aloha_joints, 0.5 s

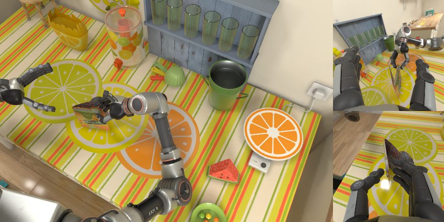R joints 42 29 -27 96 -90 85 -140, 542 -78 167, 2 81 -58, 100 1 5, 19, tips 0 -19 145, 23 18 147, 0 18 147, -23 18 147. L joints 36 31 -15 124 -100 58 -121, 499 63 335, 44 -89 -10, -86 -39 -32, 126, tips 0 76 145, 23 -74 147, 0 -74 147, -23 -74 147. Torso joints 586. Base. Camera 16 -477 1174, 50 13 -86, 24 -97 0
[0.624, 0.541, -0.255, 2.169, -1.751, 1.011, -2.117, 1.00, 0.000, 0.076, 0.145, 0.023, -0.074, 0.147, 0.000, -0.074, 0.147, -0.023, -0.074, 0.147, 0.739, 0.508, -0.471, 1.676, -1.574, 1.485, -2.450, 0.15, 0.000, -0.019, 0.145, 0.023, 0.018, 0.147, 0.000, 0.018, 0.147, -0.023, 0.018, 0.147, 0.586, 0.000, 0.000, 0.000]

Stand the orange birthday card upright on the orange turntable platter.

[0.622, 0.541, -0.255, 2.169, -1.750, 1.010, -2.119, 1.00, 0.000, 0.076, 0.145, 0.023, -0.074, 0.147, 0.000, -0.074, 0.147, -0.023, -0.074, 0.147, 0.732, 0.501, -0.478, 1.678, -1.584, 1.474, -2.451, 0.08, 0.000, -0.014, 0.145, 0.023, 0.013, 0.147, 0.000, 0.013, 0.147, -0.023, 0.013, 0.147, 0.587, 0.000, 0.000, 0.000]
